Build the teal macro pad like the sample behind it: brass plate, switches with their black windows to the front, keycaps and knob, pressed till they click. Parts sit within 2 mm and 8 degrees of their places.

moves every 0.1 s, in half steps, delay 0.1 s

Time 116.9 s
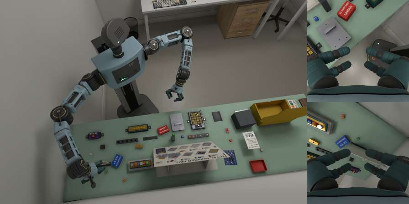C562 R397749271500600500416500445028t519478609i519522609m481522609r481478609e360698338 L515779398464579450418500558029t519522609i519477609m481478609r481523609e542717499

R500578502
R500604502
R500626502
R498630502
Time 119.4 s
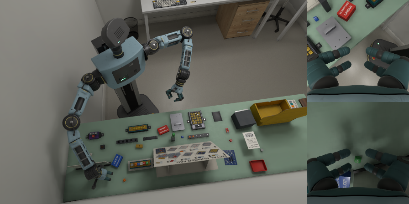C562 R392803272500600500403500526028t519478609i519522609m481522609r481478609e364717336 L515779398464579450418500558029t519522609i519477609m481478609r481523609e542717499

hold
R500506502498498500500
R500514502498496500500
R500522502
R500522502500496500500
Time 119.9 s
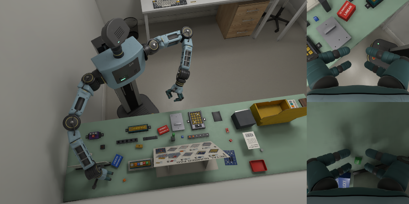C562 R392805271500600499403500525028t519478609i519522609m481522609r481478609e364718336 L515779398464579450418500558029t519522609i519477609m481478609r481523609e542717499

R500520502
R500514502
hold
R500502502
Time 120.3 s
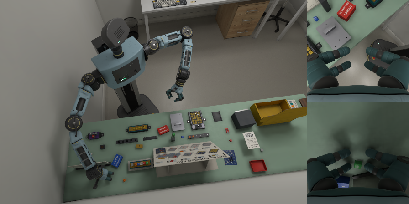C562 R392808271500600500403500523027t519479609i519522609m481522609r481478609e366719335 L515779398464579450418500558029t519522609i519477609m481478609r481523609e542717499

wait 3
R500502502r500501500
hold
hold
Rt500505500i500495500m500495500r500505500
hold
Rt500505500i500495500m500495500r500505500
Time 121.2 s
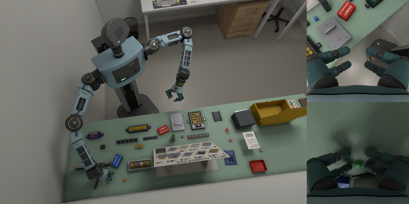C562 R392808271500600500403500523019t519483609i519518609m481518609r481482609e366720335 L515779398464579450418500558029t519522609i519477609m481478609r481523609e542717499

Rt500505500i500495500m500495500r500505500
Rt500505500i500495500m500495500r500505500
Rt500505500i500495500m500495500r500504500
Rt500505500i500495500m500501500r500499500
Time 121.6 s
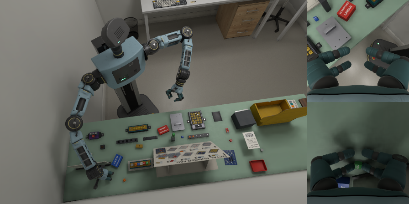C562 R392808272500600500403500523008t519489609i519513609m481514609r481486609e366720335 L515779398464579450418500558029t519522609i519477609m481478609r481523609e542717499

Rt500505500i500495500r500499500
Rt500505500i500495500
Rt500505500i500495500
Ri500495501
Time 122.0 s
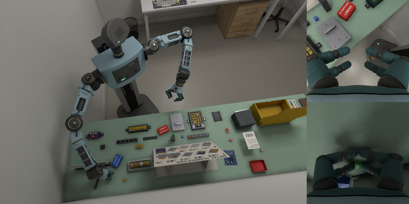C562 R392808271500600500403500523000t519495609i519507609m481516609r481485609e366720335 L515779398464579450418500558029t519522609i519477609m481478609r481523609e542717499

Rt500500499i500499500m500499500r500501500
Rt500501498i500497497m500496498r500504498
Rt500503497i500495495m500493496r500507496
Rt500504497m500493496
Ri500494496r500506497
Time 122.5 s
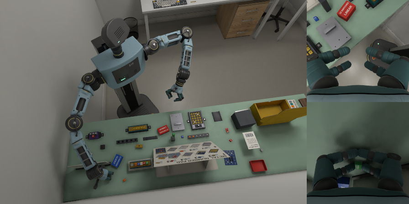C562 R392809271500600500403500523000t519495608i519507608m481514608r481487608e366720335 L515779398464579450418500558029t519522609i519477609m481478609r481523609e542717499

Rm500494497r500506497
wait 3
Rt500501500i500498499m500498499r500502499
Rt500499500i500501500m500499500r500501500
hold
Rt500501499i500498498m500497499r500503499
Rt500504498i500495496m500494497r500506497
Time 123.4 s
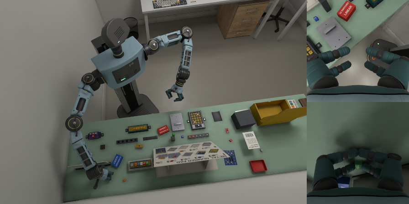C562 R392809271500600500403500523000t519495608i519507607m481514608r481487608e366720335 L515779398464579450418500558029t519522609i519477609m481478609r481523609e542717499

Rt500504497i500494496m500493496r500506496
hold
Rt500503498
hold
Ri500496497m500495497r500505497
R498496502t500499500i500501500m500499500r500501500
R498486502
R498472502
R500456502
R500442504t500502500i500497499m500497498r500503498
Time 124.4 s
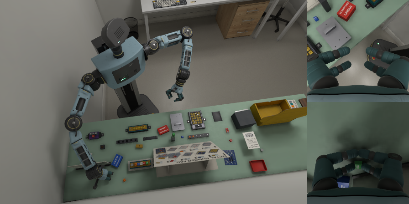C562 R392805271500600500403500523000t519494608i519508608m481515609r481486609e364718336 L515779398464579450418500558029t519522609i519477609m481478609r481523609e542717499

R500428504t500503498i500495497m500494496r500506496
R500428502t500503498i500495497
R500448502t500501500i500499500m500499499r500501499
Rt500500501i500501500
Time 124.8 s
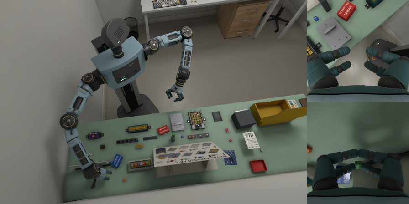C562 R392796271500600499403500523000t519495608i519507608m481514608r481487608e361713337 L515779398464579450418500558029t519522609i519477609m481478609r481523609e542717499

hold
Rt500500499i500500499
Ri500498499m500498499r500502499
Rt500502498i500496497m500495497r500505497
R500492502t500504497i500494496m500493496r500507496e504492498 L500492502e500494498
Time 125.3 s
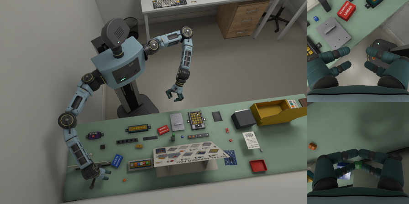C562 R392794271500600500403500523000t519494608i519508608m481515608r481486608e360713337 L515779398464579450418500558029t519522609i519477609m481478609r481523609e542717499

R500478502t500503499i500497498m500496498r500503498e504478498 L500478502e500480498
R500458502t500500501i500500501m500499499r500501499e504460498 L500460502e500462498
R498442502e502446500 L498444502e500448498
R498434504e502438500 L498434502e500440498
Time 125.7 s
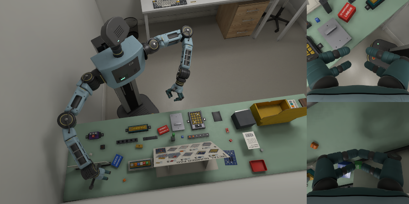C562 R392788271500600500403500523000t519494609i519508608m481515608r481487608e360708337 L515774398464579450418500558029t519522609i519477609m481478609r481523609e542712499

R498436504t500500499i500499499e502438498 L498436502e500438498
R500446502m500498499e504446498 L500446502e502444498
R500464502e506464498 L500464502e502462498
hold
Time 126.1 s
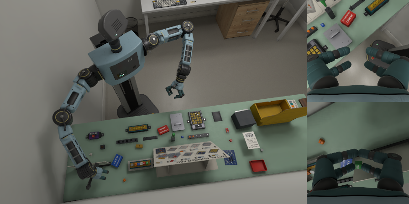C562 R392779272500600500403500523000t519494608i519507608m481515608r481487608e360698337 L515765398464579450418500558029t519522609i519477609m481478609r481523609e542702499

Rt500502499i500498499
L500498502
Rt500502500
Rt500501500
hold
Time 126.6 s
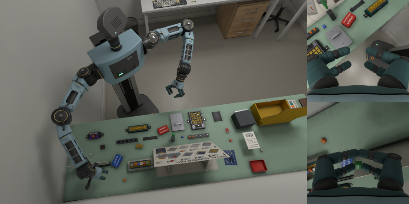C562 R392779272500600500403500523000t519494609i519507608m481515608r481487608e360698337 L515764398464579450418500558029t519522609i519477609m481478609r481523609e542702499

R500492502
R500476504500502500500
R506456510500504500500
R515434523500512500500
R530426543500518500500
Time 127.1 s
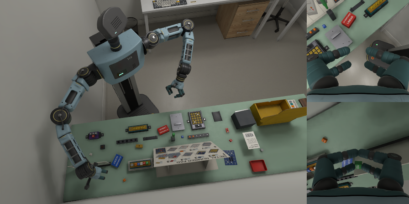C562 R393773273500600500403500526000t519494609i519507608m481515608r481487608e358695338 L515764398464579450418500558029t519522609i519477609m481478609r481523609e542702499

R552444568500526500500
R569474591500532500500
R578504603502536500500
R582522607502540500500
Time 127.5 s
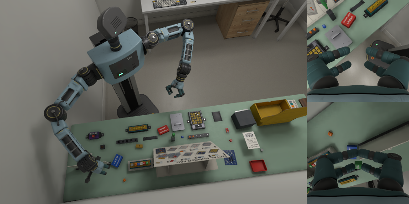C562 R401767283499600499408500539000t519494609i519507608m481515608r481487608e353693340 L515764398464579450418500558029t519522609i519477609m481478609r481523609e542702499

R584532609502542498500i500499499e504498498
R584536609502544498500e518496491
R584538611502546498500
R584540611502546498500
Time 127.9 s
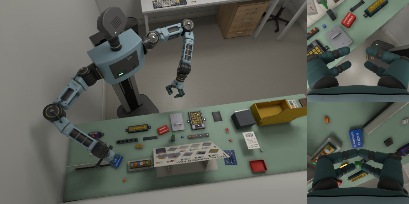C562 R414772300499600499419500559000t519494609i519508608m481515608r481487608e354692340 L515764398464579450418500558029t519522609i519477609m481478609r481523609e542701499

R582540611502546498500i500498499
R582540611502546498500
R582540609502546498500
R582540609500544498500e575506477
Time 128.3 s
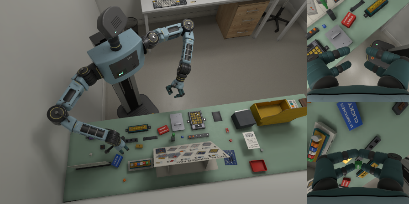C562 R428778317499600500437500578000t519494609i519507608m481515608r481487608e362693336 L515764398464579450418500558029t519522609i519477609m481478609r481523609e542701499

R582540609500544498500
R582538609500542498500
R580540609502540500500
R578542605502536498500
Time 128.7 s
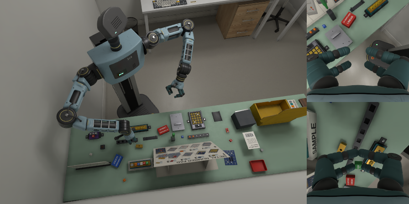C562 R443786337499600499460500592000t519494609i519507608m481515608r481487608e376695333 L515764398464579450418500558029t519522609i519477609m481478609r481523609e542702499

R572546597502530498500
R559548580500524498500
R540548556500516498500
R523542533500510498500
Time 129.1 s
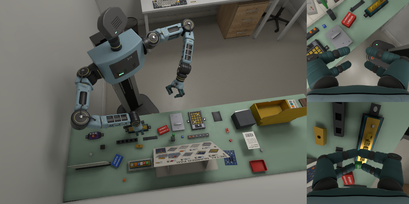C562 R454794350499600500474500597000t519494609i519507608m481515608r481487608e389701333 L515764398464579450418500558029t519522609i519477609m481478609r481523609e542702499

R509528514
hold
R498504502
hold
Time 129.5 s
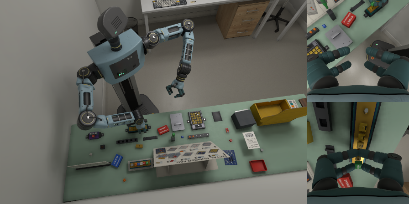C562 R455797352500600500476500597000t519494609i519507608m481515608r481487608e392703333 L515764398464579450418500558029t519522609i519477609m481478609r481523609e542702499

hold
hold
R498500500
R496500498
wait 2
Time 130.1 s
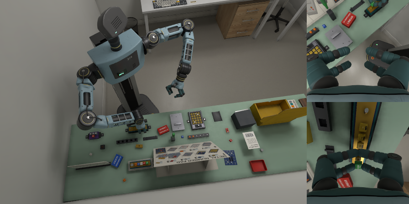C562 R455797352500600500476500597000t519494609i519507608m481515608r481487608e392703333 L515764398464579450418500558029t519522609i519477609m481478609r481523609e542702499

hold
R496504502500506500500
R496508504500510500500e504498500
R496510504500510500500
R498508502
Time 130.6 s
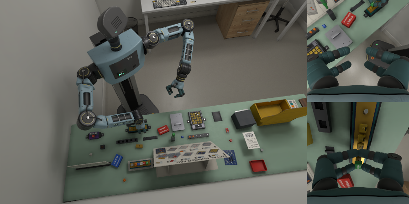C562 R455798352500600500480500598000t519494609i519507608m481515608r481487608e392703333 L515764398464579450418500558029t519522609i519477609m481478609r481523609e542702499

R498510500
R498510500
hold
R498504502
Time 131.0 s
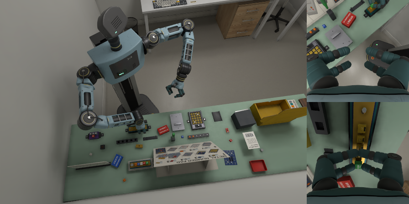C562 R455800352500600500481500598000t519494609i519507608m481515608r481487608e393704333 L515764398464579450418500558029t519522609i519477609m481478609r481523609e542702499

hold
hold
hold
R498502500t500500499i500500499m500499500r500501500
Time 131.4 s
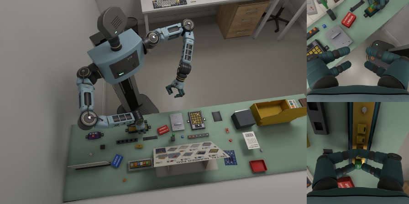C562 R455800352500600500481500598000t519494609i519507608m481515608r481487608e393704333 L515764398464579450418500558029t519522609i519477609m481478609r481523609e542702499

Rt500494500i500505500m500501500r500498500
R498498502t500488501i500510501m500504501r500495501
R498492502t500488501i500511502m500504501r500494501
R498484502i500509501m500504500
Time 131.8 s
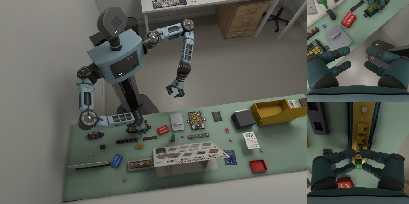C562 R455800352500600500481500598017t519483609i519516609m481518609r481482609e393704333 L515764398464579450418500558029t519522609i519477609m481478609r481523609e542702499

R498482502m500502500
R498486502i500502500r500499500
hold
R498496500
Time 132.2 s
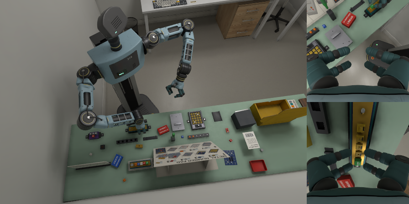C562 R455798352500600500481500598022t519481609i519520609m481519609r481480609e392703333 L515764398464579450418500558029t519522609i519477609m481478609r481523609e542702499

hold
hold
Rt500505500i500495500m500495500r500505500
hold
Rt500505500i500495500m500495500r500505500
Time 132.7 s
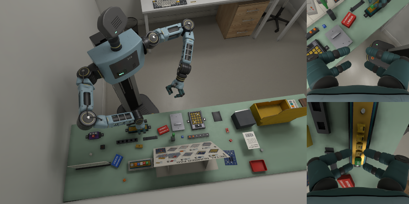C562 R455798352500600500481500598014t519485609i519516609m481516609r481484609e392703333 L515764398464579450418500558029t519522609i519477609m481478609r481523609e542702499

Rt500505500i500495500m500495500r500505500
Rt500505500i500495500m500495500r500505500
Rt500505500i500495500m500495500r500505500
Rt500505500i500495500m500495500r500505500
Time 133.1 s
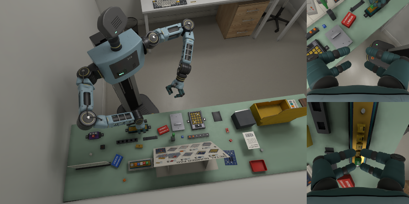C562 R455798352500600500481500598005t519490609i519511609m481511609r481489609e392703333 L515764398464579450418500558029t519522609i519477609m481478609r481523609e542702499

Rt500505500i500495500m500495500r500505500
R498502500t500504500i500495500m500495500r500505500
R498506500t500501499i500498499m500498499r500502499
R498510502t500502498i500497498m500497498r500503498
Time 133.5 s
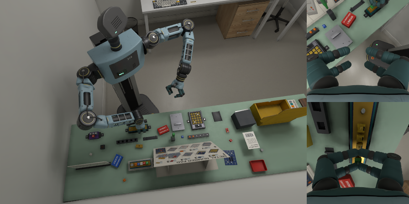C562 R455798352500600500481500598000t519494610i519507610m481507609r481493609e392703333 L515764398464579450418500558029t519522609i519477609m481478609r481523609e542702499

R498510502t500503498
R498514502i500497498
R498516500
R496518500t500502499
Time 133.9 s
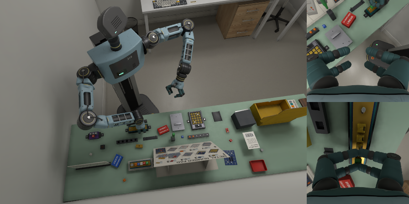C562 R455799352501600500481500598000t519495609i519507609m481506607r481494607e392704333 L515764398464579450418500558029t519522609i519477609m481478609r481523609e542702499

R496522500m500499501
R496524502t500501499m500499501r500501501
R496526502
R496528502i500498498
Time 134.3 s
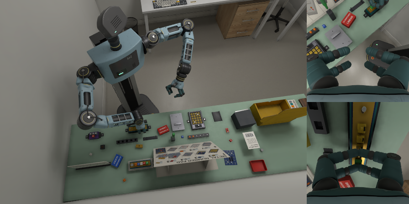C562 R455800352501600500481501598000t519495609i519507609m481506604r481494604e392704333 L515764398464579450418500558029t519522609i519477609m481478609r481523609e542702499

R496530500m500500503r500500503
R496534500
R496536500t500501499
R500502498500500500500i500499500m500501505r500500505
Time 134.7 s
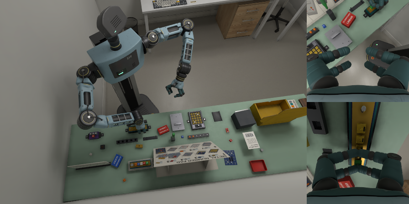C562 R455801352502600500481501598000t519494609i519507607m481505602r481494602e392705334 L515764399464579450418500558029t519522609i519477609m481478609r481523609e542702499

R498500498500500502500
Rt500500499r500499505
Rm500501504
hold
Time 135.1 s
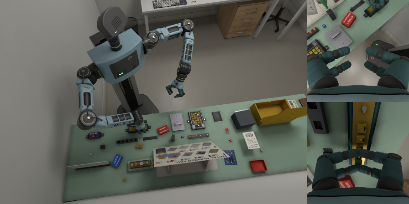C562 R455800352502600500481501598000t519494608i519507608m481506604r481494605e392705333 L515764398464579450418500558029t519522609i519477609m481478609r481523609e542702499

Rm500501503r500498503
Rt500501500m500502503 L498500500
R496496502502500504500t500499501i500501500m500505504r500495504
R496480502t500491501i500508501m500512505r500488505
R496456502t500485500i500514501m500517504r500482504
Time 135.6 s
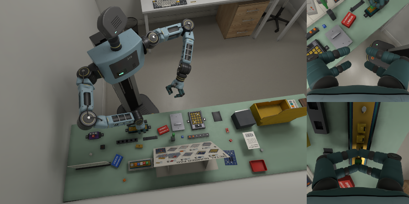C562 R455799352500600500481500598001t519491609i519509609m481510607r481490607e392704333 L515764398464579450418500558029t519522609i519477609m481478609r481523609e542702499

R498432502t500486500i500514500m500515502
R498408502i500509500
R498392502m500503500r500497500
R498388500e478444499
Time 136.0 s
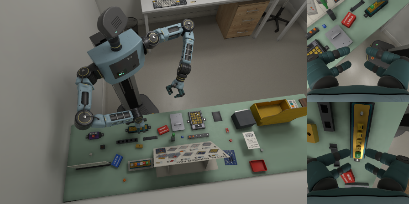C562 R455786352500600500481500598028t519478609i519522609m481524609r481476609e388698333 L515764398464579450418500558029t519522609i519477609m481478609r481523609e542702499

R498390500m500499500r500501500e480442501
R498416500e484458501
R498450502t500501500m500499500
Rr500501500
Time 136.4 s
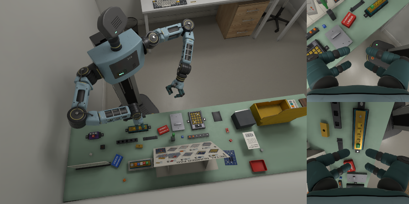C562 R455771352500600500481500598028t519478609i519522609m481523609r481477609e385690333 L515764398464579450418500558029t519522609i519477609m481478609r481523609e542702499

R498494502500500500500m500499500
Ri500499500m500499500r500501500
hold
B501501499
B505506493
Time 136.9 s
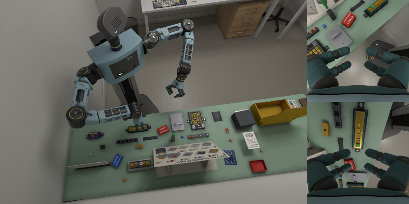C562 R455771352500600500481500598027t519478609i519522609m481522609r481478609e385690333 L515764398464579450418500558029t519522609i519477609m481478609r481523609e542702499

R498500500 B511514484
B519522474
B527530465
B533537457
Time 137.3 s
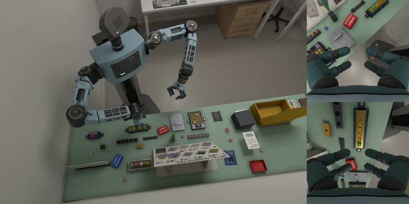C562 R457771350501600500487500599027t519478609i519521609m481522609r481478609e388690334 L520764392462579452422500562029t519522609i519477609m481478609r481523609e557702489

B538543451
B542546446
B544549442
B545550441
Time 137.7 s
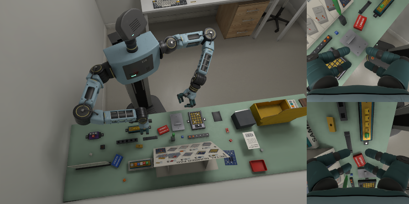C562 R469771341500600500504500600027t519478609i519521609m481522609r481478609e396690337 L538764371454579459434500575029t519522609i519477609m481478609r481523609e587702463

B545549441
B544547443
B541545447
B536541453
